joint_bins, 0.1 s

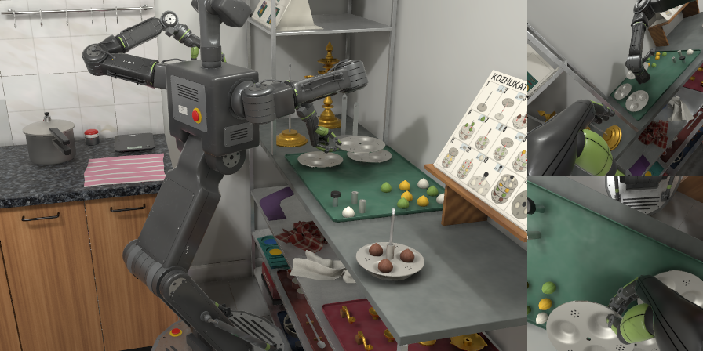R joints 99 12 -114 106 71 -90 -45, 466 -109 123, 70 -62 -35, -29 19 -94, 0, tips 16 43 122, 23 55 124, 6 56 124, -10 42 56, -22 42 51. L joints 78 130 -44 133 145 -69 -30, 216 331 354, 13 -12 -98, -74 65 -17, 96, tips 15 12 123, 21 -106 124, 4 -106 125, -13 -107 122, -28 -104 102. Torso joints 457. Base. Camera -949 -1511 800, 57 74 -37, 79 -61 -1

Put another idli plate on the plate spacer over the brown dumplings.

128 129 128 130 128 128 129 0 128 128 128 128 128 128 128 128 128 128 128 128 128 128 128 129 129 129 129 129 128 128 255 128 128 128 128 128 128 128 128 128 128 128 128 128 128 128 128 120 124 123
